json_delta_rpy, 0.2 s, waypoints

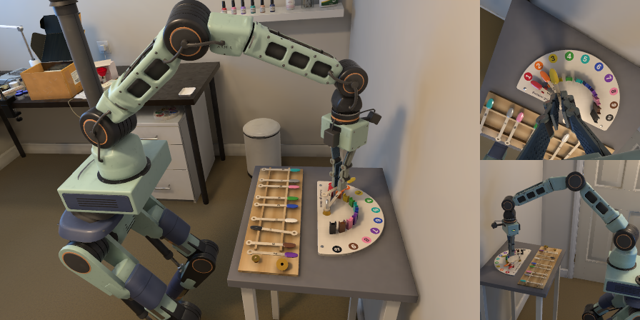R 623 17 85, -1 0 -100, 69 -73 -1, 7. Base. Camera 549 -745 648, -20 82 -54, 98 17 -10

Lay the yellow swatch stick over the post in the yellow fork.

{"arm": {"position": {"x": 6.3, "y": -0.9, "z": -8.0}, "rotation": {"roll": -0.2, "pitch": -0.4, "yaw": 1.7}, "grip": 0.00}, "base": {"forward": -0.5, "left": 0.0, "turn_left": 0.0}}
